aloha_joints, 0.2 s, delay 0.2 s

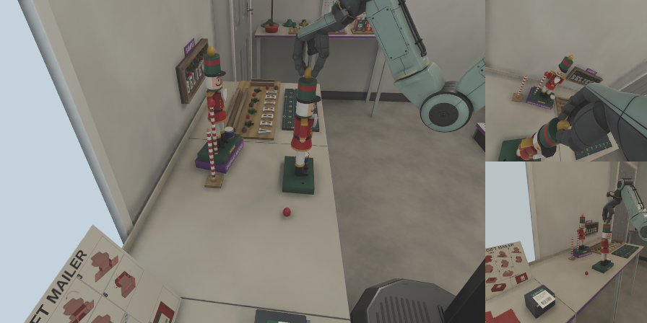R joints 26 21 121 -3 -105 3, 578 -229 410, 1 0 -100, 86 -50 1, 17, tips 20 38 148, 31 73 150, 8 74 149, -13 52 67. Torso joints 841. Base. Camera 574 656 739, 19 -77 -61, -98 -21 -3
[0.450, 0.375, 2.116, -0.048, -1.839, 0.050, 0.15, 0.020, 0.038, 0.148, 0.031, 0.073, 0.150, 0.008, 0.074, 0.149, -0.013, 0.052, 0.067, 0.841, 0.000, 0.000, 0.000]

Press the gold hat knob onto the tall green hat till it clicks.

[0.450, 0.365, 2.110, -0.048, -1.823, 0.051, 0.00, 0.022, 0.063, 0.139, 0.029, 0.060, 0.146, 0.007, 0.062, 0.144, -0.013, 0.051, 0.068, 0.841, 0.000, 0.000, 0.000]
